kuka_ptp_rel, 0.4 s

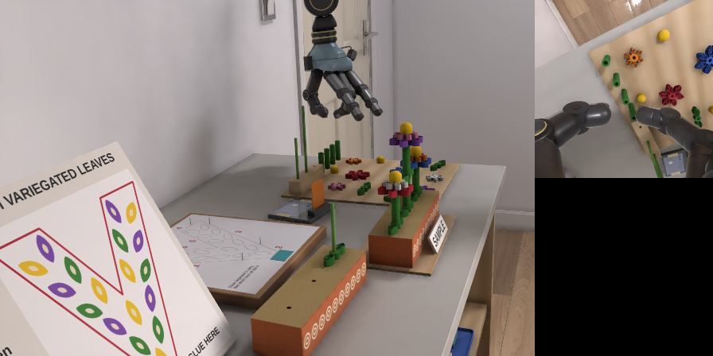R joints 29 51 37 98 -36 48 -130, 737 -27 130, -6 3 -100, -90 43 7, 27, tips 0 -27 158, 30 125 157, 0 24 160, -30 124 157. Torso joints 580. Camera 167 1375 442, 46 -84 -29, -89 -46 -7

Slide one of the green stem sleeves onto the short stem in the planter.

PTP_REL {A1 -1.40, A2 3.86, A3 -2.98, A4 -0.78, A5 -1.60, A6 -3.83, A7 1.74}
GRIP(27.5)
